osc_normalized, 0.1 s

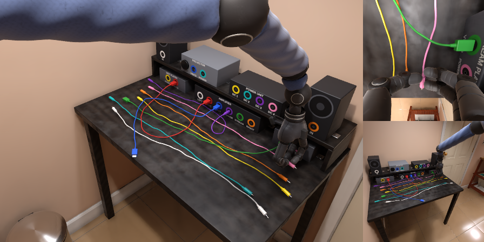R 297 -1113 33, -12 -6 -99, 52 -85 -1, 2, tips 0 -14 159, 15 9 159, -15 12 161. Base. Camera -411 -650 775, 80 -10 -60, -12 -99 1

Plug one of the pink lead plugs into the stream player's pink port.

[0.004, -0.003, 0.001, 0.000, -0.007, 0.113, 1.00, 0.000, 0.006, -0.003, 0.000, 0.000, 0.000, 0.000, 0.000, 0.000, 0.000, 0.000, 0.000]
